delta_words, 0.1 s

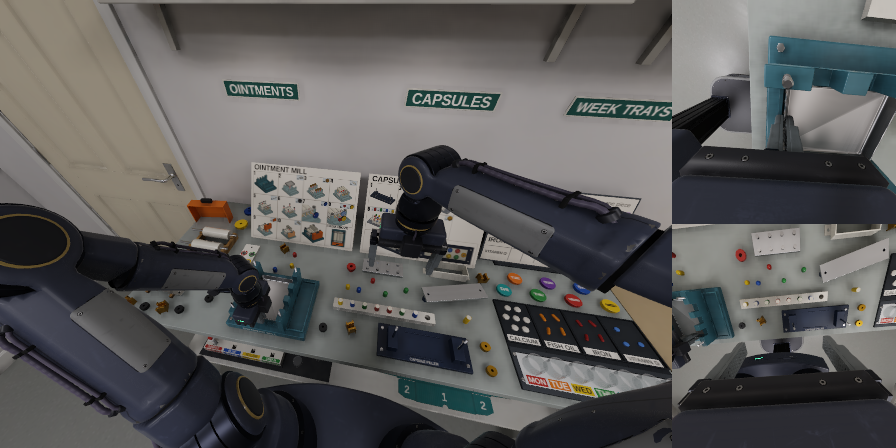R 138 404 298, 0 100 0, 98 0 -18, 110. L -218 663 296, 0 100 0, 18 0 98, 2. Base. Camera 705, 0 69 72, 100 0 0

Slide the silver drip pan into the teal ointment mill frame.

R right 0 tipaway 0 L right 0 open 15 B500500500
